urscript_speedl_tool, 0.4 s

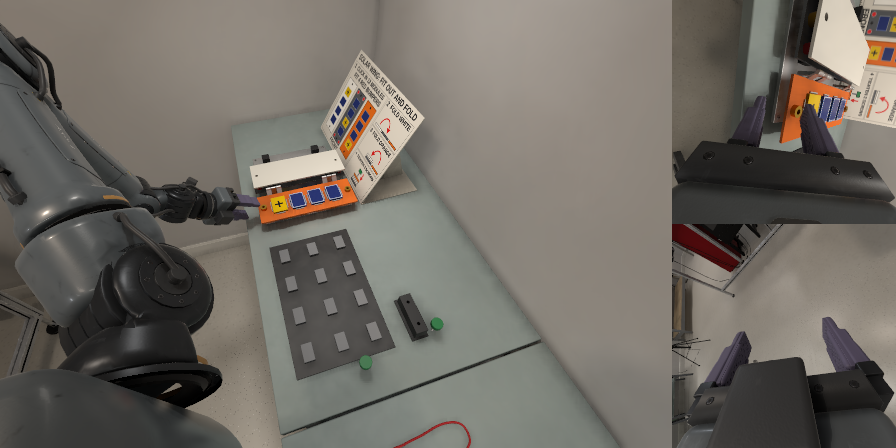R -465 511 -502, -68 59 -44, -13 49 86, 94. L -242 625 549, 53 67 52, 68 -70 21, 46. Base. Head 72 52. Camera 1461, 0 78 62, 100 0 0

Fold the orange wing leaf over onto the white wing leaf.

speedl(in_tool([0.000, 0.000, 0.000, 0.00, 0.00, 0.00]), a=5) # right
rq_move(0) # right
speedl(in_tool([-0.070, 0.020, 0.017, 0.00, 0.01, 0.00]), a=5) # left
rq_move(131) # left
set_base([0.000, 0.000, 0.000])
set_head([0.00, 0.00])
